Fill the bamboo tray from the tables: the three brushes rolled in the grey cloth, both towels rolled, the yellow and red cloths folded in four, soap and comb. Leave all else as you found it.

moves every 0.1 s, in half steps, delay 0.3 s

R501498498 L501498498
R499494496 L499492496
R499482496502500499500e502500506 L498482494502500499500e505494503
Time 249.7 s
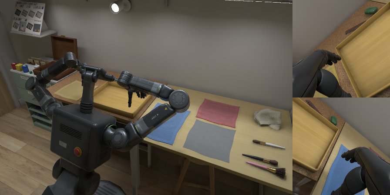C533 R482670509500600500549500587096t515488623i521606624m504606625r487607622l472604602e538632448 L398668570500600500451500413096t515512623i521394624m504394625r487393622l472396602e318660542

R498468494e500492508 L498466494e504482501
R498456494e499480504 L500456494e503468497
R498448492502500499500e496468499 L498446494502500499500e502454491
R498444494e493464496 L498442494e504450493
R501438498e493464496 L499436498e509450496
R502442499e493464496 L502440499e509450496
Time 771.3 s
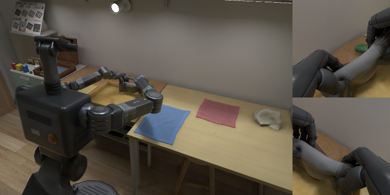C533 R487693587487593535528470591009t515532625i521556625m504556625r487551622l472552609e508649472 L461693600536592512447531421014t515470625i521441626m504441626r487446622l472446609e362670536

R498514499 L498516499503500497500
R498510499 L498510499
R498502499
hold
hold
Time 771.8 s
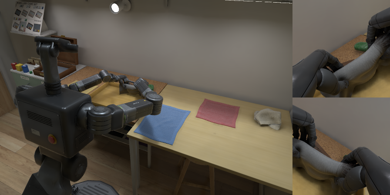C533 R487697587488592538528466590009t515532625i521556625m504556625r487551622l472552609e508652471 L461697600537592514447533422014t515470625i521441626m504441626r487446622l472446609e362672535

hold
hold
R501496498 L501496496
hold
hold
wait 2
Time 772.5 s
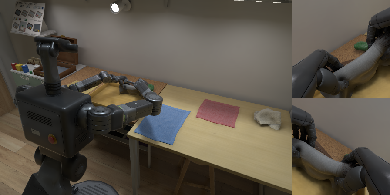C533 R487698587488592538528466590009t515532625i521556625m504556625r487551622l472552609e508652471 L461698600538592514447534422014t515470625i521441626m504441626r487446622l472446609e362673535

hold
R497500495502502499500 L499500496
R496504493503502497500 L498504494502500499500
R496508493503500497500 L498506492504500499500
R496508493 L496506493504500499500
R496508493504500499500 L496508493504500499500
R496506493 L496508493
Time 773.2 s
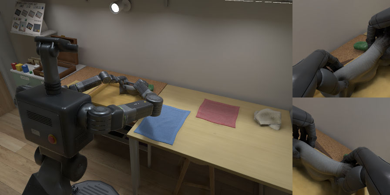C533 R487699587489591539528465589009t515532625i521556625m504556625r487551622l472552609e508654470 L461699599538591515447535423014t515470625i521441626m504441626r487446622l472446609e361674535

R496506493504500499500 L496506493503500497500
R496504491 L496504491
R495506489502500499500 L495506489502500499500
R495502489 L495504489502500499500
R495504489502500499500 L495504489504500499500
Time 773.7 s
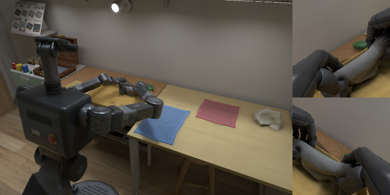C533 R486701586490590542528462588009t515532625i521556625m504556625r487551622l472552609e508656469 L460701598539590517448538424014t515470625i521441626m504441626r487446622l472446609e360676534

R495504489503500497500 L495504489
R495506489 L495504489502500499500
R495504489504500499500 L495504489502500499500
R495504489 L495504489
R493504487502500499500 L493504487502500499500
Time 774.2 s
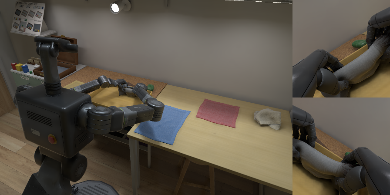C533 R485702583491590543527461588009t515532625i521556625m504555625r487551622l472552609e509659467 L459702596540590519448539424014t515470625i521441626m504441626r487446622l472446609e358679532

R493502487 L495504487501500498500
R492504486 L493504487
R495504487502500499500 L495502487502500499500
R495504487 L495502487502500499500
L496502491
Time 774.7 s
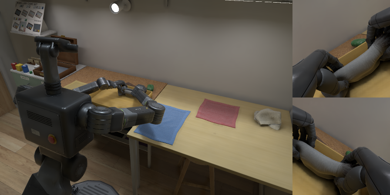C533 R484704581491589545527459587009t515532625i521556625m504555625r487551622l472552609e510661465 L458704593541589520448541425014t515470625i521441626m504441626r487446622l472446609e355681531

hold
L499498498
hold
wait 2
R499500498494500502500 L500500500495500503500
R500504500489500505500 L500504500489500505500
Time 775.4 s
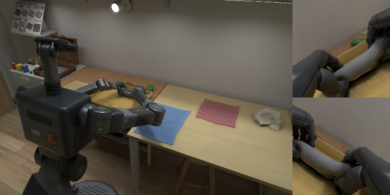C533 R483705579491589545527458587009t515532625i521556625m504556625r487551622l472552609e510663463 L457705592541589521448542425014t515470625i521441626m504441626r487446622l472446609e354683529

R501506502485500506500 L501504502486500508500
R501506502485500506500e495470520 L501506502486500508500e514476513
R500502500489500505500 L500502500489500505500
hold
hold
hold
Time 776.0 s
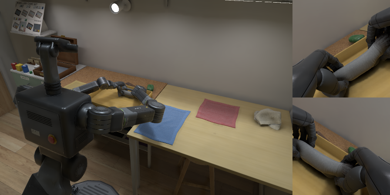C533 R483706579487592537528468590009t516532625i521556625m504556625r487551622l472552609e510658466 L457706592536592512446531422014t515470625i521441626m504441626r487446622l472446609e356678532

hold
R500500500496500501500 L500498500498500501500
R501500502493500504500t499501499i500502500m500503500r500504500l499504500 L501498502495500503500t500497499i500499499m500499499r500498500l500496500
R501500502491500504500t499497500i500508501m500508501r501508500l499511500 L501498502491500504500t500501499i500494499m500494499r500491500l500491500
R501500502493502504500t499494500i500511500m500511500r501513500l499516500 L502498501491500504500t500504499i500492499m500491499r500486500l499487500
R501498502493500504500t499493500i500510500m500510500r501509499l500512500 L500498500491500504500t499505500i500492500r500489499l500489500
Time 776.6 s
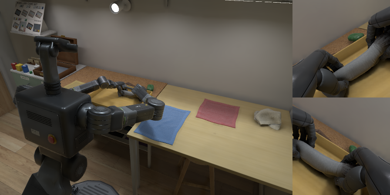C533 R483706579486593533529472592009t516532625i521556625m504556625r487552622l472553609e510656467 L457707592535593510446529421015t515470625i521441626m504441626r487446622l472445609e357678532

R498498501493500504500t500495500m500506500r500509499l500509500 L500496500491500504500r500493499l501492500
R500496500494500502500r500507500l501504500
R498496499l501503500
hold
hold
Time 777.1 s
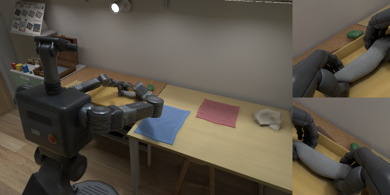C533 R484707580483595527530479593028t515525624i521568625m504568625r488565621l471569609e509654469 L458707592532595503445521419028t515475625i521432625m504432625r487432621l472431610e359676534

Li500501500
hold
hold
R500498500497500503500t500495500i499505500m500505500r500505500l500505500 L500498500496500501500t500505499i500495500m500494500r500494500l500494500
R500496500493500504500t500490500i499511500m500511500r500511500l500511500 L500496500493500504500t500510499i500489500m500489500r500489500l500488500
R501496502491500504500t500489500i500511500m500511500r500511500l500511500 L501494502491500504500t500511500i500489500m500489500r500489500
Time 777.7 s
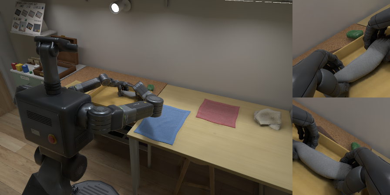C533 R484707580483595527530479593029t515525625i522568625m504569626r488569622l472571609e509654469 L458707592532595502445521419028t515475625i521432625m504432625r487432621l473430610e359675534

R500496500491500504500 L501494502493500504500l500493499
Li500497500r500497500
L499498498498500501500
hold
hold
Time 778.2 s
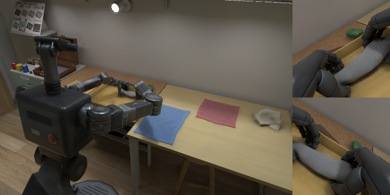C533 R484707580480596521531485594050t515515625i521580625m504580626r488580622l472582609e507652471 L458707593529596497445515418050t514486624i521421625m504421625r487420621l473418609e362673535

hold
R499496498t500495500i500505500m500505500r500505500l500505500 L499496498t500505500i500495500m500495500r500495500l500495500
Rt500493500i500507500m500507500r500507500l500507500 L499494498t500507500i500493500m500493500r500493500l500496501
R499494498
hold
L498496499l500497499
